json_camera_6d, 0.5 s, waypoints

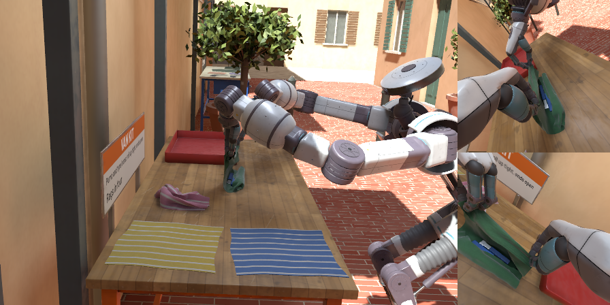R 32 -48 2005, -8 96 26, -100 -6 -7, 0, tips 22 53 150, 30 70 154, 6 66 152. L 9 -3 1790, -5 96 29, 3 29 -96, 0, tips 22 -52 151, 30 -70 153, 7 -72 154. Base. Camera 1459, 4 -97 -26
{"right": {"position": [0.032, -0.048, 2.005], "rotation": [0.049, 0.260, -0.964, -0.996, -0.064, -0.068], "gripper": 0.000, "thumb": [0.022, 0.053, 0.150], "index": [0.030, 0.070, 0.154], "middle": [0.006, 0.066, 0.152]}, "left": {"position": [0.009, -0.003, 1.790], "rotation": [0.999, 0.036, 0.037, 0.026, 0.287, -0.958], "gripper": 0.000, "thumb": [0.022, -0.052, 0.151], "index": [0.030, -0.070, 0.153], "middle": [0.007, -0.072, 0.154]}, "base": [0.000, 0.000, 0.000]}

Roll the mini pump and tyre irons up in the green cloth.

{"right": {"position": [0.035, -0.057, 2.004], "rotation": [0.043, 0.262, -0.964, -0.996, -0.065, -0.063], "gripper": 0.000, "thumb": [0.023, 0.065, 0.146], "index": [0.029, 0.059, 0.149], "middle": [0.006, 0.064, 0.151]}, "left": {"position": [0.013, -0.021, 1.783], "rotation": [0.998, 0.036, 0.048, 0.036, 0.287, -0.957], "gripper": 0.000, "thumb": [0.024, -0.065, 0.146], "index": [0.029, -0.059, 0.149], "middle": [0.007, -0.066, 0.151]}, "base": [0.000, 0.000, 0.000]}
